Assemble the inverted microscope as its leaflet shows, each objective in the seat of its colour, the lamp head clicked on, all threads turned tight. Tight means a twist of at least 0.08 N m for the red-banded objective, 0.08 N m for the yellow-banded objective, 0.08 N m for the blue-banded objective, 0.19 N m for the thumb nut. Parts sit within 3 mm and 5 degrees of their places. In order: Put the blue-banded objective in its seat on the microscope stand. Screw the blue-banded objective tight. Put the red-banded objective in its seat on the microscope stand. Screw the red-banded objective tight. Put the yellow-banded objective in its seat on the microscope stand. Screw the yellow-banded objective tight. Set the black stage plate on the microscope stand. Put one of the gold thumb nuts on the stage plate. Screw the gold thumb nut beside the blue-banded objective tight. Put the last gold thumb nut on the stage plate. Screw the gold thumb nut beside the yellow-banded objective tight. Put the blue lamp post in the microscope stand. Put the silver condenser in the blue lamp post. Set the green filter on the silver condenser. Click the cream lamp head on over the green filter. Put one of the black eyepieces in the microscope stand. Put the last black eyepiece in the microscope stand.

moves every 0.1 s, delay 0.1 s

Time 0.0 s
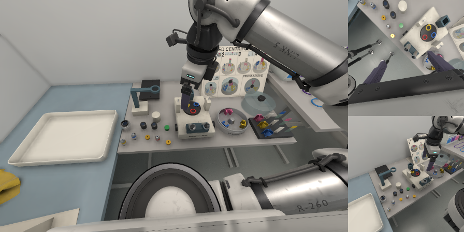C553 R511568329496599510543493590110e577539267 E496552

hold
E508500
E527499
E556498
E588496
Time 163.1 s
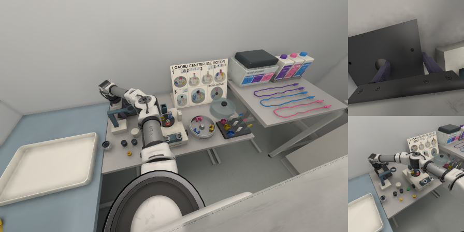C551 R410665397516599505524501403080e470590338 E483550

R500500500500500500490
R500500500500500500490
R501495500500500500490
R501486500
R503470498
R506454494
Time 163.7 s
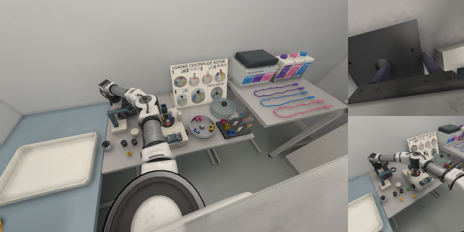C551 R411662396516599503524499403080e472587339 E483550

R510444491
R512443489
R514444488500496500500e526477504
R515446488500491500500e528476501
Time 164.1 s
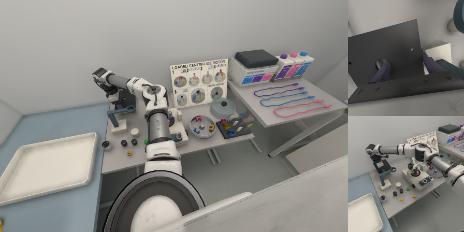C551 R414642393516599504524500403080e480578341 E483550

R517446488500487501500
R518446487500484501500
R520447487500483501500
R522450487500482501500e530469494
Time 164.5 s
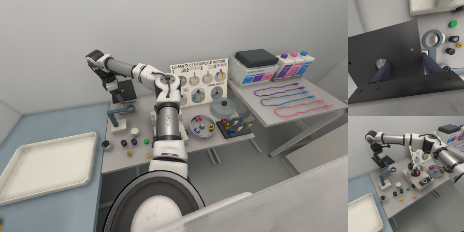C551 R421619388514599505540499409080e492566341 E483550

R524453488500481501500e531465491
R527456488500481501500
R532463489500481501500
R538472491500481501500
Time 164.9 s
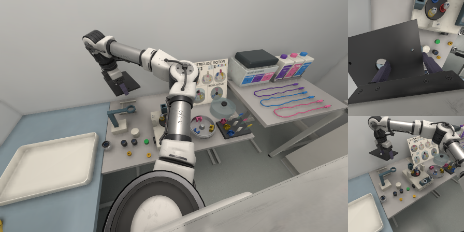C551 R433598382510599507567498426080e509553337 E483550

R542484493501481501500
R545496495501481501500
R545506497501481501500
R543513498501481501500
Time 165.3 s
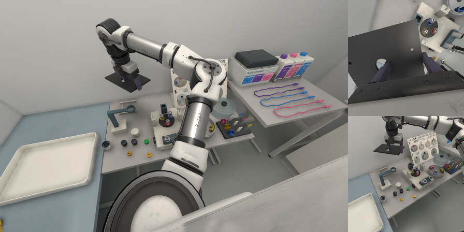C551 R449593379507599509584499445080e523552332 E483550

R542516497501481501500
R542518495501482501500
R542519494502482501500
R543519491502482501500
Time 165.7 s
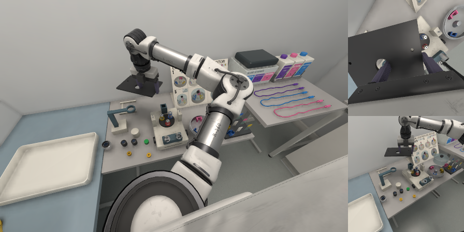C551 R467601378503599511596500471080e541559324 E483550

R544519489502482501500
R546520487502482501500
R544524485502482500500
R540530484502483500500
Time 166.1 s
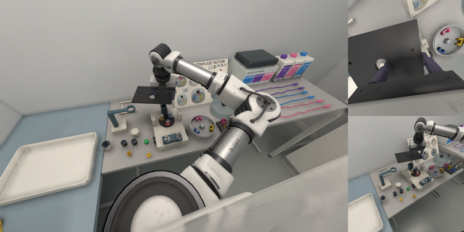C551 R489611372499599514600500503080e562569307 E483550

R530534487501485501500
R519535492501488501500
R509529496501492501500
R502519498501496501500
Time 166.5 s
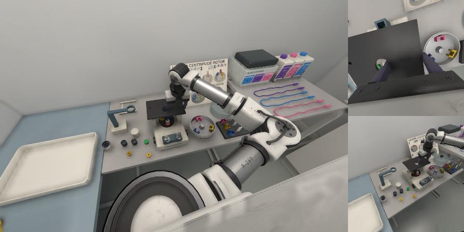C551 R501627368497599515597499524080e569578297 E483550

R500509500
R500502500
R500499500
hold
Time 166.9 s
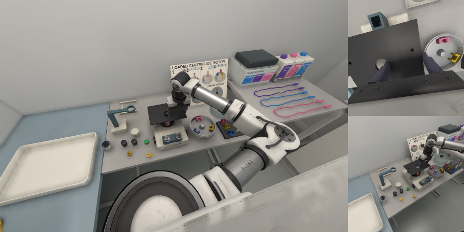C551 R501631368497599515597499526080e569580297 E483550

R499498500500500502500
hold
hold
R501501499500499501500
R501503500
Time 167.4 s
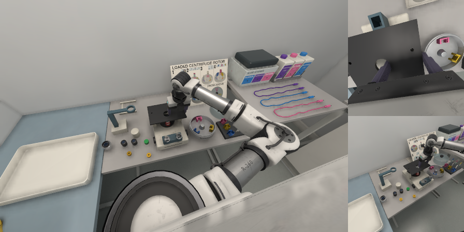C551 R501631368496599515597500526080e569580297 E483550

R501503500
R500502500
hold
hold
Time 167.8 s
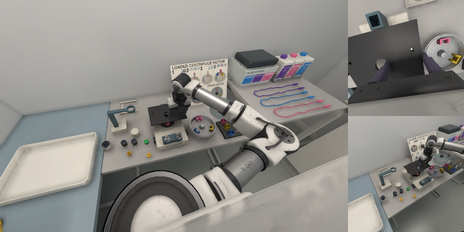C551 R501633368496599515596500527080e569581296 E483550

hold
R500499499
R500500499
hold
R499501500
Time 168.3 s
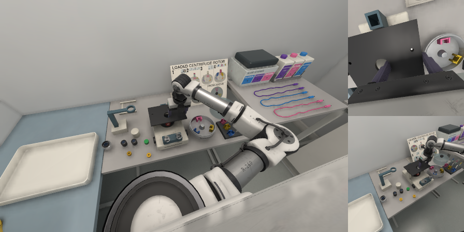C551 R501633368496599515596500527080e569581296 E483550

R499502500
R500503500
R500503500e499506500
R500503500e499506500
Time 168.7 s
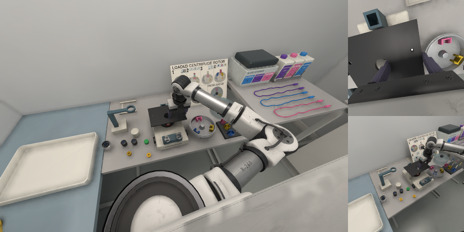C551 R501635368496599515596500527080e569583296 E483550

R500503500e500504499
R500503499500500502500e500505498
R500503499
R500503500
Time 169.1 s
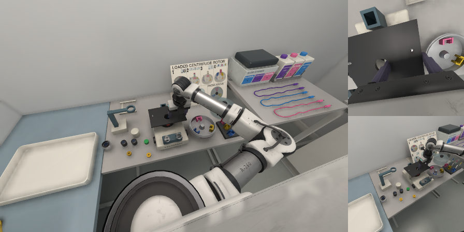C551 R501637368496599515596500527080e569584296 E483550

R499503500
R499502500
hold
R500501499
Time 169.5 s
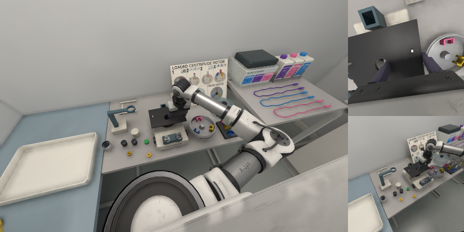C551 R501639368496599515596500527080e569585296 E483550

hold
hold
R500498500500500501500
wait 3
R500500500500500500513
hold
hold
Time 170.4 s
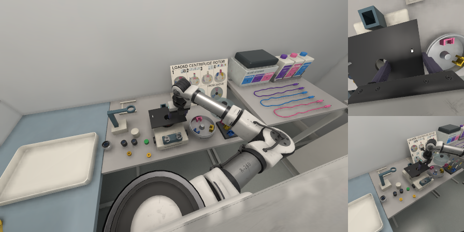C551 R501639368496599515596500527080e569585296 E483550

hold
R500498499
R500493498
R499485495499498500500
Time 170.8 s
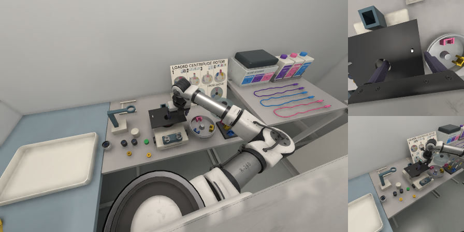C551 R501638368496599515596500527093e569585296 E483550

R495474488499494499500
R490469480499489498500
R483473471499485497500
R478481466498483497500
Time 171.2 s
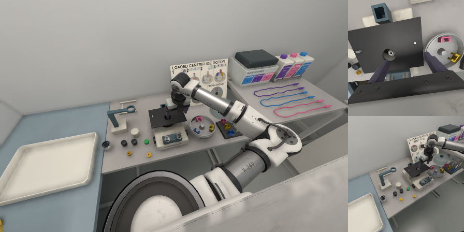C551 R499629363496599514594499535093e570579295 E483550

R476491464498482497500
R476499466498482497500
R476506468498481498500
R477512470497481498500
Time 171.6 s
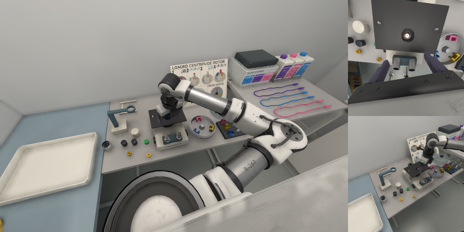C551 R489623348497599511581496559093e569575297 E483550

R477516472497482498500e493509512
R477518475498482498500
R477520477498482499500
R477522477498482499500
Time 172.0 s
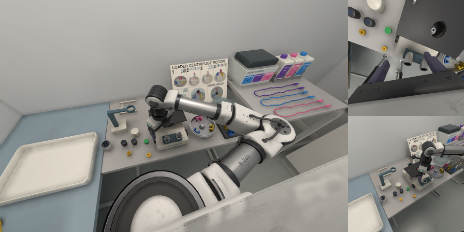C551 R479629336498600507561496579093e566577302 E483550

R477524478497482499500
R477527480498482499500
R477531481498482499500
R479533482498482499500
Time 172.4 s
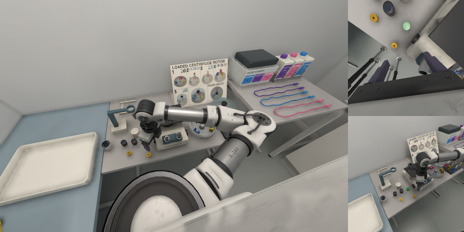C551 R469640326499600503537498593093e560581310 E483550

R483533486498485499500e484519514
R489530491498488500500
R494524495499492500500
R498515498500495500500
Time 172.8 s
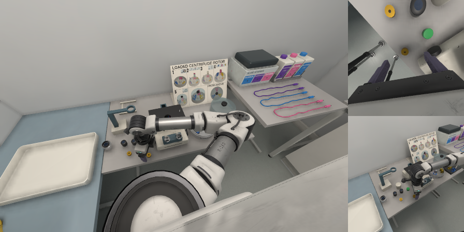C551 R462655320500600500515500599093e553589316 E483550

R499507500
hold
hold
R500505500500500500460
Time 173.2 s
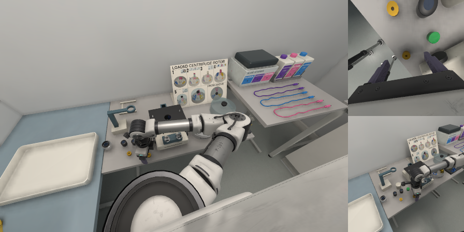C551 R461659319500600500510500599093e552591317 E483550

R500512500500500500460
R500515500500500500460
R500514501
R500511500500500500460
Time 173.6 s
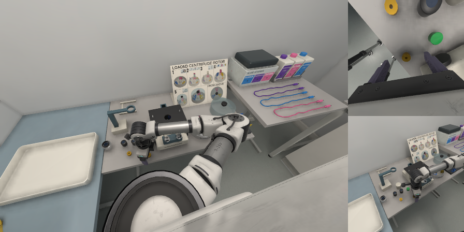C551 R461664319500600500510500599080e551593316 E483550

R500507500500500500471
R500504500
hold
hold
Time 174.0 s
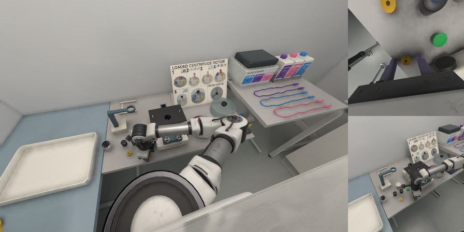C551 R461667319500600500510500599046e551594316 E483550

hold
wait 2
R500500500500500500460
R500500500500500500460
R500500500500500500470
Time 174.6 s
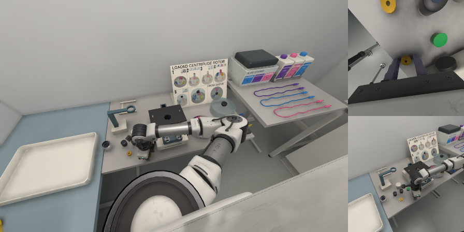C551 R461666319500600500510500599024e551594316 E483550

hold
R500495500
R501487500500499500500
R504476503500495500500
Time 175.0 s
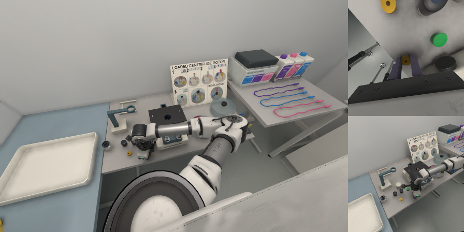C551 R461666319500600500510500599023e551594316 E483550

R509463509500489500500e509476496
R514457514500485499500e513471493
R517458518500483500500e513473489
R519462521499483500500
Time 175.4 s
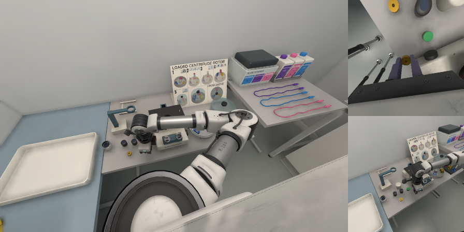C551 R465651323500600500496500600023e555584315 E483550

R520466522499483500500
R519468522500482500500
R519470523501482500500
R519472524500482500500
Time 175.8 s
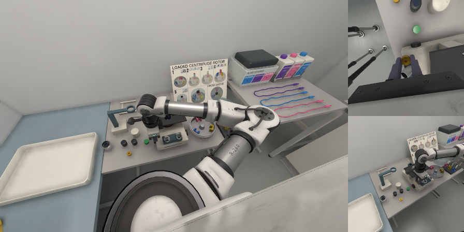C551 R474634334500600499467501594023e562573308 E483550

R519473524500482500500
R519475525500482500500
R519477527500482500500
R521480529500482500500
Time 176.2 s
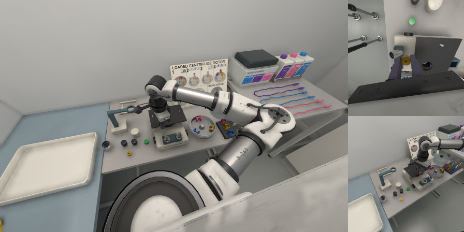C551 R482623344500600499443501582023e564568305 E483550

R523483531501483500500
R524489533501483500500
R526497536500482500500
R527507537500482500500
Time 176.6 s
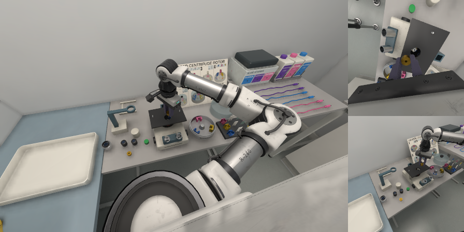C551 R493617358499600499424500565023e564568304 E483550

R527517537501483500500
R523522531501486500500
R516522522501490500500
R508518512501493499500
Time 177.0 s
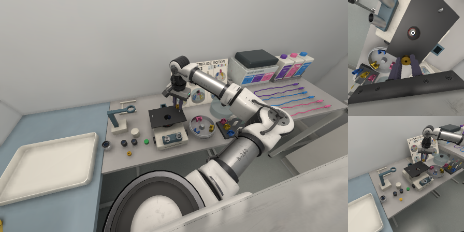C551 R503624372499600499411500546023e564573305 E483550

R503512505
R500507501
hold
hold
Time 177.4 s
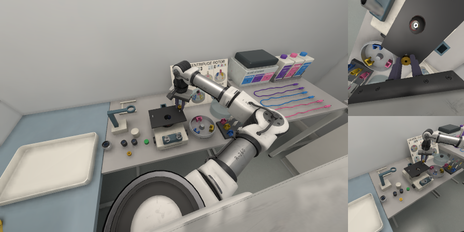C551 R505629375500600499409500542023e563575306 E483550

hold
R500501500
R501503500
R501505500
R501506500
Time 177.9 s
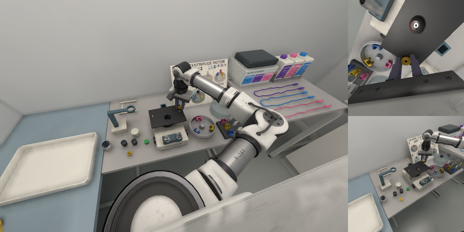C551 R505630375500600499409500542023e563575306 E483550

R500506500
R500505500
R500504500
R500503500
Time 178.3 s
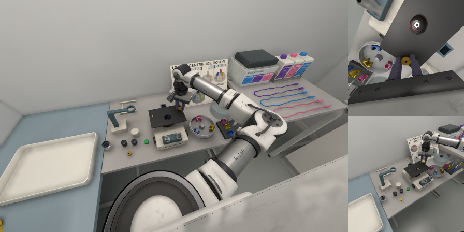C551 R505632375500600499409500542023e564576306 E483550

R500502500
R500502500
R500502500
R500503500
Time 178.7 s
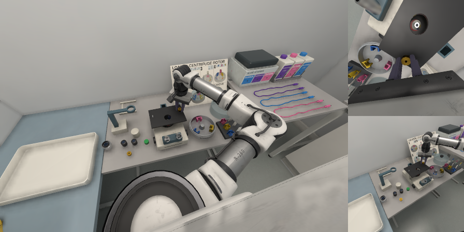C551 R505633375500600500409500542022e564577306 E483550

R501502500500512500500
R501502500500534500500
R501502500500549500500e499503501
R501502500500553500500
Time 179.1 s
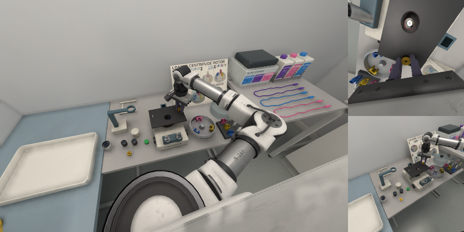C551 R505633375500600500434500575022e564577306 E483550

R501502500499554500500
R501502500499555500500
R501502500499555500500e499504501
R501502500499555500500
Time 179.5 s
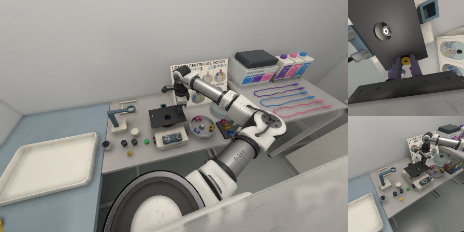C551 R505634375500600500508500600022e564578306 E483550

R501502500499554500500
R501502500499554500500
R501502500499555500500e500503500
R501502500499555500500
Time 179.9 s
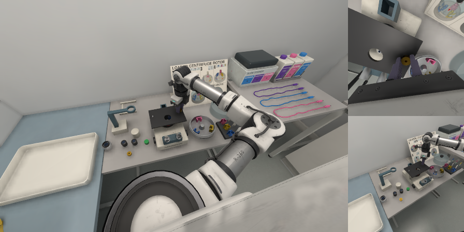C551 R505633375500600500577500563022e564578305 E483550

R501502500499555500500
R501501500499555500500e499503501
R501501500499554500500
R501501500499554500500
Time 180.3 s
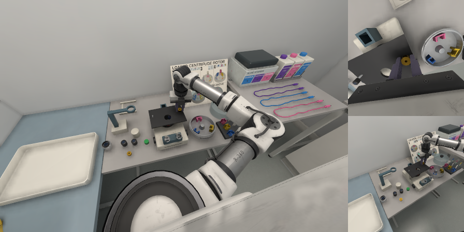C551 R505634375500600500600500498022e564579305 E483550

R501501500499554500500
R501502500499554500500
R501501500499554500500e499505501
R501501500499555500500
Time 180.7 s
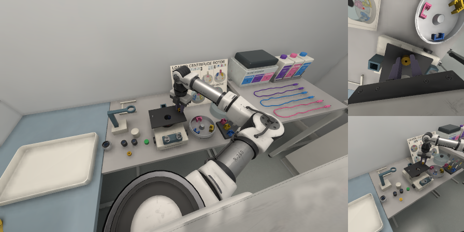C551 R505634375500600500561500420022e563580306 E483550

R501501500499555500500
R501501500500554500500
R501501500500554500500
R501501500499554500500e499505501
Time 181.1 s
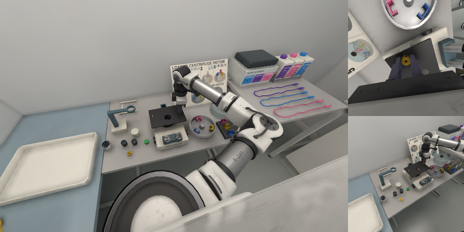C551 R505633375500600500494500400022e563580306 E483550

R501501500499542500500
R501501500500521500500
hold
hold
